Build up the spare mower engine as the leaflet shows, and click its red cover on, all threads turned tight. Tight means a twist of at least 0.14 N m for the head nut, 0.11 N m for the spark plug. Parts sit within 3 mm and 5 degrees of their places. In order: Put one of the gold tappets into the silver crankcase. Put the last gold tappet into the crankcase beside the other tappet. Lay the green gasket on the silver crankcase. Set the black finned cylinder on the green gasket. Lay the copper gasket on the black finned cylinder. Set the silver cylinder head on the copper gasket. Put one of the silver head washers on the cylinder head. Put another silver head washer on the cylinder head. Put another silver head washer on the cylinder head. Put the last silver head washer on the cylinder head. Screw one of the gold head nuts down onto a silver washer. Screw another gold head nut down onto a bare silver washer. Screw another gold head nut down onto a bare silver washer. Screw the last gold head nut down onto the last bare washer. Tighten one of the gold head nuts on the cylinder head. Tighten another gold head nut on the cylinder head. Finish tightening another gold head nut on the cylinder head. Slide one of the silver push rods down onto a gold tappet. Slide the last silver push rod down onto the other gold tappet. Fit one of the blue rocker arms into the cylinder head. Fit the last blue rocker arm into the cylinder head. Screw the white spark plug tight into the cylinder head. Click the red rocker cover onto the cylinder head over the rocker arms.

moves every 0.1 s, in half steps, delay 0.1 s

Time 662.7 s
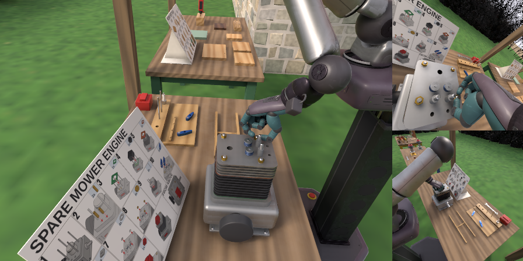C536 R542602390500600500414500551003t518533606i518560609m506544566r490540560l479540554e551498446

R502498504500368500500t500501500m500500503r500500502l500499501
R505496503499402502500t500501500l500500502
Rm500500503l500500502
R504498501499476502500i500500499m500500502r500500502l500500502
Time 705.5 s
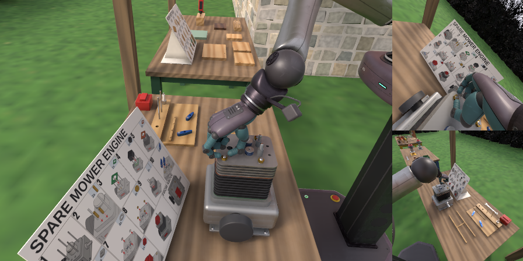C536 R519601370500600500402500479006t517532606i518562608m507543574r490540566l479539560e577511453

hold
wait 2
Rt500505500i500495500
R502498501
Ri500495500
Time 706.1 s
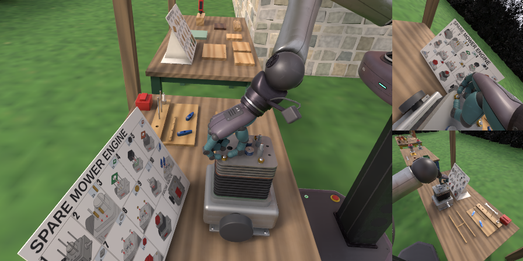C536 R519602370500600500402500479006t517532606i518562608m507543574r490540566l479539560e577512453

Rt500499500i500499500
Rt501501498i501496498m500500499r500500499l500501499
Rt501502497i501495497m500500498r500500498l500501498
R502500501500518500500t501503498e496506488
R503498502500548500500i501495498m500500498r500500498
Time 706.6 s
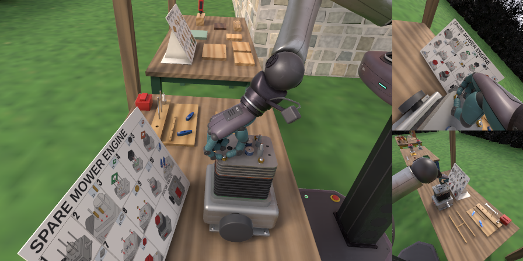C536 R519602370500600500402500480001t518534606i518558608m507543573r490540565l479539558e577512453

R504498501500578500500t501504499l500500499
R504498501502596501500t501505498i501494497m500500498l500500499
R504498501500586503500t501506498i501493497r500500499l500500499
R504500501502558501500t502507497i501492496r500501499l501500499
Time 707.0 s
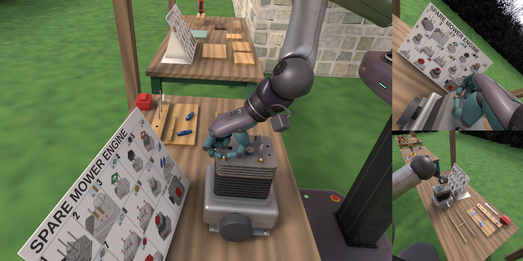C536 R519602370500600500402500519002t516534606i518559608m507544571r490540563l478540557e576512445

hold
Rt503508496m500500499r500500499l500500499
Rt504509496i502491495
hold
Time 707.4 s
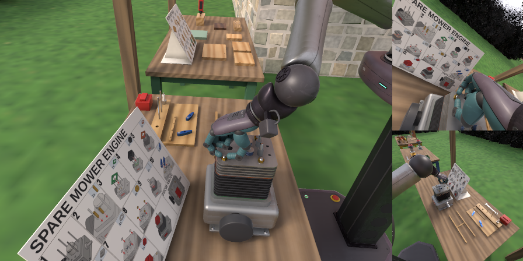C536 R519602370500600501407500537002t516534606i518559608m507544570r490541562l479540556e576513438

Rt504510495i502489494m500500499r499501499l500500499
hold
Rt503511494i502488493m500500499r500501499
hold
Rt504513494i503487493m500500499r500500499l501501499
hold
Rt504514493i502486492m500500499r500500499
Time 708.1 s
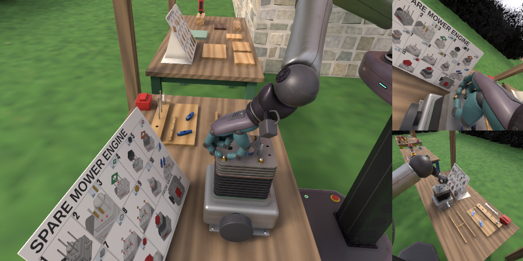C536 R519602371500600501407500537002t517534606i522558609m507544568r490542560l479540555e576513438

Rt503515492i497486490
hold
Rt503508496i501492495
Rt501500500i503498499
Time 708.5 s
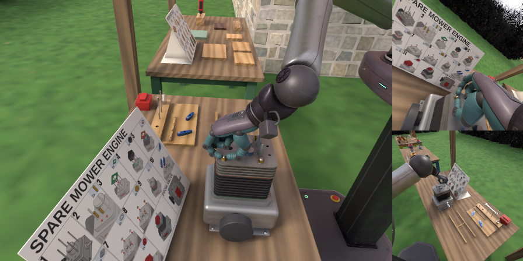C536 R519602370500600501407500537001t515535606i520558609m507544567r490542560l479541554e576513437

Rt500498500i503501500
Rt499496500i502503500
Ri501503500
Rt500499500i501503500m500500501r500500501l500500501
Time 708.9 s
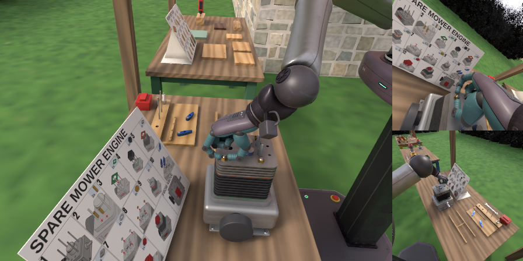C536 R519602370500600501407500537004t516532606i523560609m507544567r490542560l479541554e576513438

Rt501501501i498502500m500500504r500499503l500499502
Ri497501500m500500505r500498503l500498503
Rt502500500i496501499m499500505r500498503
Ri496500499r500500502l501499502
